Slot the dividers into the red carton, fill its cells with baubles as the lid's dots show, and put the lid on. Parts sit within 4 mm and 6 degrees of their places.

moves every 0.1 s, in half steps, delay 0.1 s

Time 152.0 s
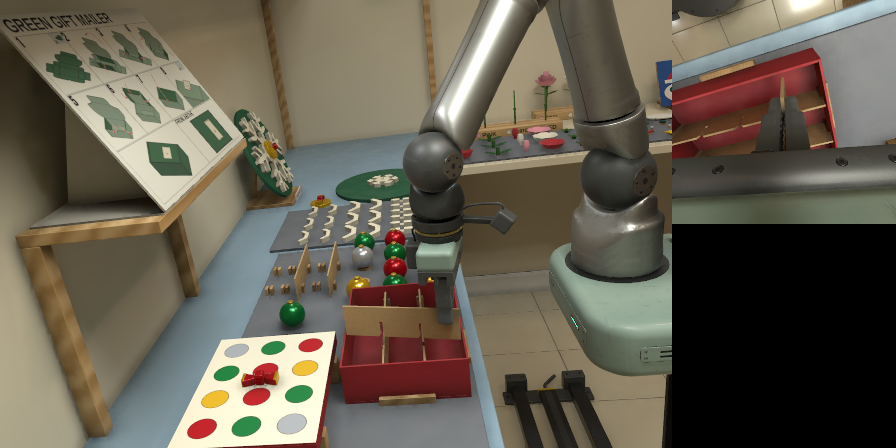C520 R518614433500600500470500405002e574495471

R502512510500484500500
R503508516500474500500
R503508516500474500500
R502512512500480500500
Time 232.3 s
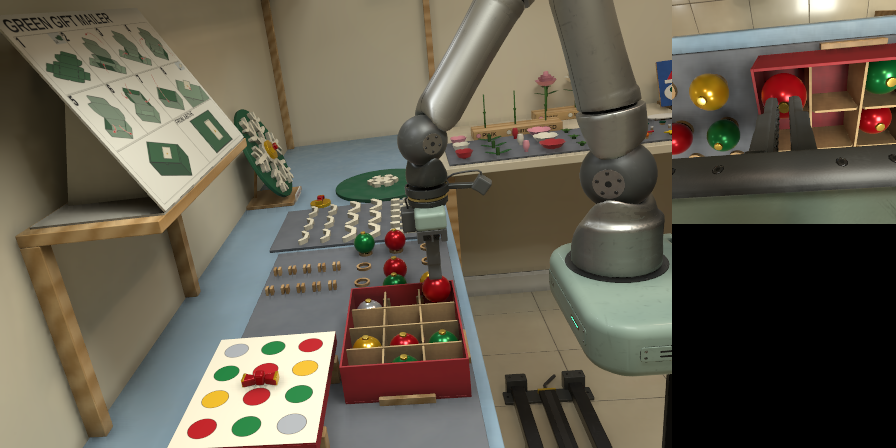C520 R521618473500600500490500400009e579493493

R502536500
R500526498
R500514500
R500506502500500500512
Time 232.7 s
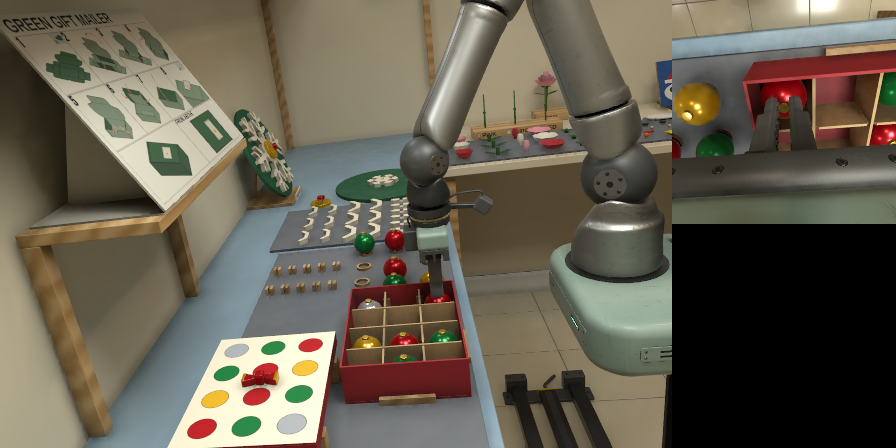C520 R521624473500600500490500401009e573495496

hold
hold
hold
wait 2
R500486500
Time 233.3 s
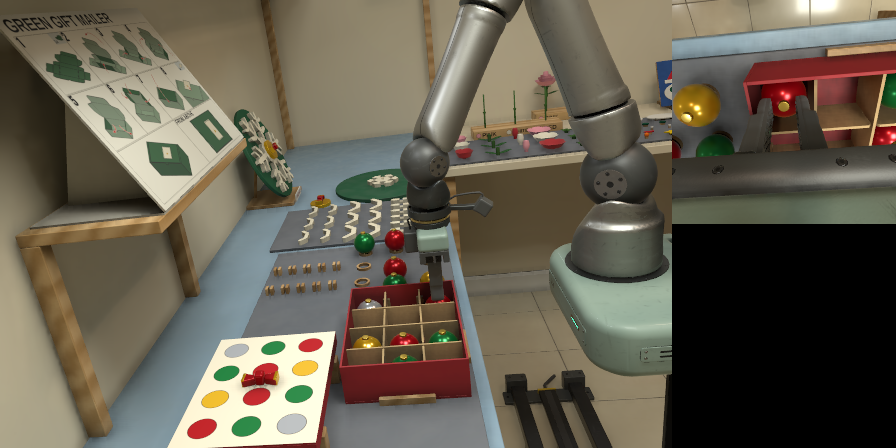C520 R521624473500600500490500400021e573495496

R501470504
R504458530
R503458558
R506472582
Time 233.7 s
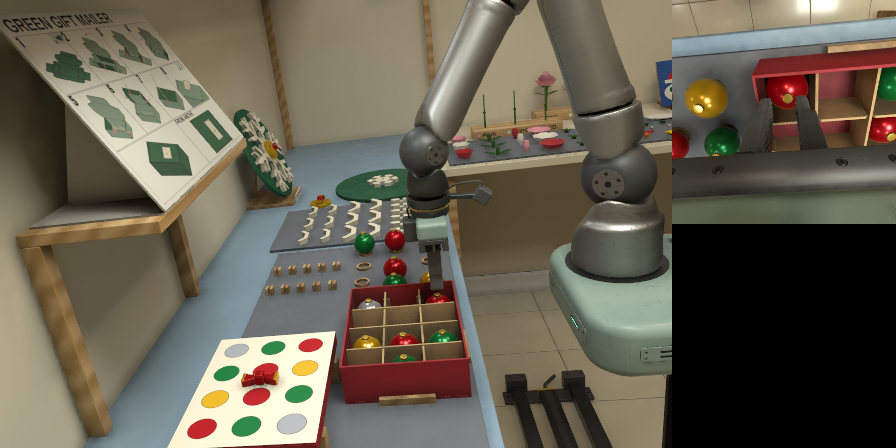C520 R521617478500600500490500400021e583492493

R508492590
R507508576
R506518552
R503524528
